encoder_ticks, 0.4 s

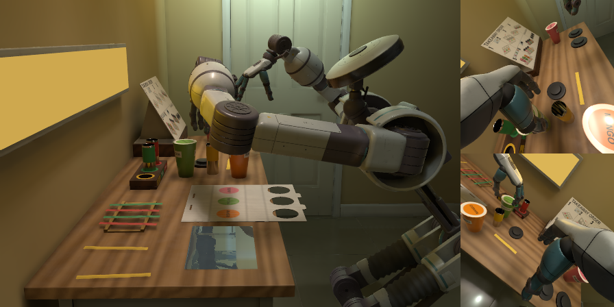R joints 143 100 -63 121 -78 92 -166, 479 -519 1112, 0 0 -100, 98 17 0, 119, tips 21 -14 152, 30 130 154, 6 130 155. L joints 137 12 -76 93 88 -70 19, 689 -250 1036, 1 1 -100, -42 91 0, 66, tips 21 -15 153, 34 -101 154, 9 -101 155. Torso joints 247. Base. Camera 578 1408 1359, 0 -97 -25, -100 0 -1
3677,3191,1335,3421,1164,3090,155,119,21,-14,152,30,130,154,6,130,155,3606,2188,1180,3110,3048,1250,2261,66,21,-15,153,34,-101,154,9,-101,155,247,0,0,2048

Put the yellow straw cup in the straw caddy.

3677,3191,1334,3422,1163,3090,155,119,21,-14,152,30,130,154,6,130,155,3573,2187,1190,3140,3081,1262,2180,66,21,-14,153,34,-102,154,9,-101,155,248,0,0,2048
